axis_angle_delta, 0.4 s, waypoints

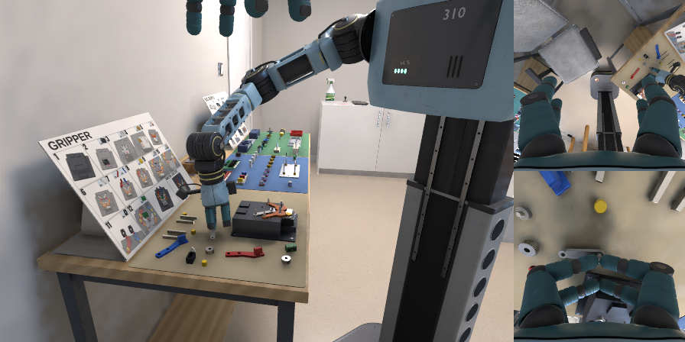R 442 -268 12, -12 5 -99, -40 -92 0, 0, tips 19 -8 109, 19 8 109, -19 6 109, -19 -7 108. L 563 87 448, 0 0 -100, 0 -100 0, 112, tips 19 66 131, 19 -66 131, -19 -66 131, -19 66 131. Base. Camera 695 350 401, -47 -82 -33, -87 50 0

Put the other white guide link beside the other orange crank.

right position: -0.4 0.0 4.0; rotation: 0.08 0.12 0.99 1.0; thumb: 0.0 0.2 -0.1; index: 0.0 -0.4 -0.2; middle: 0.0 -0.2 -0.1; ring: 0.0 0.2 -0.1
left position: 0.0 0.0 0.0; rotation: -0.59 -0.81 0.04 0.1
base: 0.0 0.0 0.0
